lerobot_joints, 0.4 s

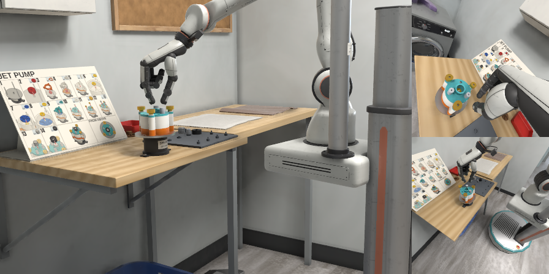R joints -33 -3 118 18 34 -46, 476 356 1017, 3 5 -100, 62 78 6, 4, tips 21 48 177, 22 85 179, 9 62 105, -14 57 93, -30 56 84. Torso joints 462. Base. Camera -778 1357 1174, 71 -68 -18, -70 -72 -2
{"j1.pos": -33.1, "j2.pos": -2.9, "j3.pos": 117.8, "j4.pos": 17.6, "j5.pos": 33.5, "j6.pos": -46.0, "grip.pos": 3, "thumb_x.pos": 21.1, "thumb_y.pos": 48.3, "thumb_z.pos": 176.7, "index_x.pos": 22.1, "index_y.pos": 84.7, "index_z.pos": 178.7, "middle_x.pos": 8.9, "middle_y.pos": 61.9, "middle_z.pos": 105.4, "ring_x.pos": -13.8, "ring_y.pos": 57.4, "ring_z.pos": 93.1, "little_x.pos": -29.9, "little_y.pos": 55.6, "little_z.pos": 84.0, "t1.pos": 461.7, "forward.pos": 0.0, "left.pos": 0.0, "turn_left.pos": 0.0}

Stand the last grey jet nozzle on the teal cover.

{"j1.pos": -33.1, "j2.pos": -3.7, "j3.pos": 122.1, "j4.pos": -10.5, "j5.pos": 24.6, "j6.pos": -0.9, "grip.pos": 6, "thumb_x.pos": 20.6, "thumb_y.pos": 45.3, "thumb_z.pos": 176.5, "index_x.pos": 21.4, "index_y.pos": 87.9, "index_z.pos": 178.7, "middle_x.pos": 8.9, "middle_y.pos": 61.9, "middle_z.pos": 105.7, "ring_x.pos": -13.8, "ring_y.pos": 57.3, "ring_z.pos": 94.2, "little_x.pos": -30.0, "little_y.pos": 55.6, "little_z.pos": 84.4, "t1.pos": 461.9, "forward.pos": -0.1, "left.pos": -0.1, "turn_left.pos": 0.0}
